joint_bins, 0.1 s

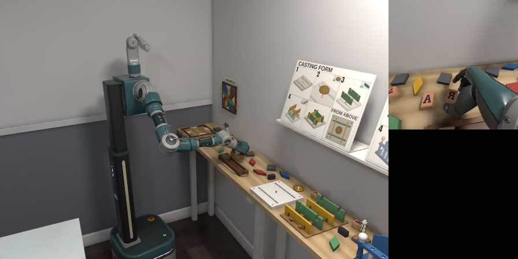R joints -13 51 13 92 67 -37 32, 511 -438 55, 36 51 -78, 83 -55 3, 39, tips 15 10 124, 15 84 125, 6 43 74, -10 40 66, -22 39 59. Torso joints 779. Base. Camera -670 -1804 882, 50 79 -36, 84 -54 -2

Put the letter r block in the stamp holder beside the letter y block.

131 129 125 123 137 127 119 92 128 132 128 128 124 128 128 128 128 128 128 128 128 128 128 128 128 128 128
